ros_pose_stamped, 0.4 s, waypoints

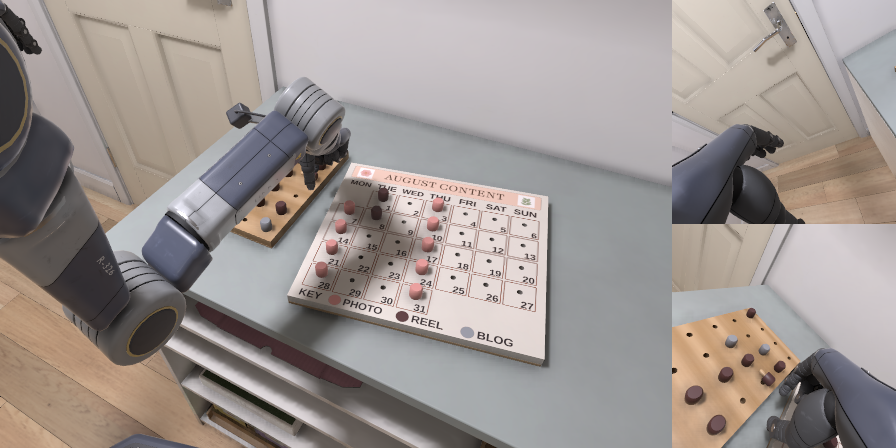R 532 -287 837, 5 9 -99, 100 7 6, 15, tips 15 26 124, 15 68 126, 6 44 74, -10 40 66, -21 39 59. L 514 207 1006, 0 0 -100, -100 0 0, 96, tips 15 12 123, 21 -106 124, 4 -106 125, -13 -107 122, -28 -104 102. Base. Camera -80 -486 1353, 69 18 -70, 23 -97 -3
right_pose: {position: {x: 0.5317, y: -0.2866, z: 0.8374}, orientation: {x: -0.678, y: -0.733, z: -0.051, w: 0.010}}
right_gripper: {position: 0.0151}
right_thumb: {thumb_x: 0.0149, thumb_y: 0.0257, thumb_z: 0.1244}
right_index: {index_x: 0.0151, index_y: 0.0678, index_z: 0.1255}
right_middle: {middle_x: 0.0065, middle_y: 0.0439, middle_z: 0.0742}
right_ring: {ring_x: -0.0102, ring_y: 0.0401, ring_z: 0.0660}
right_little: {little_x: -0.0214, little_y: 0.0391, little_z: 0.0594}
left_pose: {position: {x: 0.5143, y: 0.2073, z: 1.0059}, orientation: {x: 0.707, y: -0.707, z: -0.001, w: 0.001}}
left_gripper: {position: 0.0960}
left_thumb: {thumb_x: 0.0150, thumb_y: 0.0120, thumb_z: 0.1231}
left_index: {index_x: 0.0211, index_y: -0.1057, index_z: 0.1242}
left_middle: {middle_x: 0.0040, middle_y: -0.1062, middle_z: 0.1253}
left_ring: {ring_x: -0.0126, ring_y: -0.1069, ring_z: 0.1215}
left_little: {little_x: -0.0282, little_y: -0.1044, little_z: 0.1022}
base: {forward: 0.0000, left: 0.0000, turn_left: 0.000}

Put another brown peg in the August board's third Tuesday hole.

right_pose: {position: {x: 0.5639, y: -0.2776, z: 0.8317}, orientation: {x: -0.720, y: -0.647, z: -0.204, w: 0.145}}
right_gripper: {position: 0.0144}
right_thumb: {thumb_x: 0.0148, thumb_y: 0.0261, thumb_z: 0.1244}
right_index: {index_x: 0.0150, index_y: 0.0673, index_z: 0.1260}
right_middle: {middle_x: 0.0064, middle_y: 0.0439, middle_z: 0.0737}
right_ring: {ring_x: -0.0104, ring_y: 0.0403, ring_z: 0.0655}
right_little: {little_x: -0.0210, little_y: 0.0391, little_z: 0.0591}
left_pose: {position: {x: 0.5141, y: 0.2072, z: 1.0060}, orientation: {x: 0.707, y: -0.707, z: 0.000, w: 0.001}}
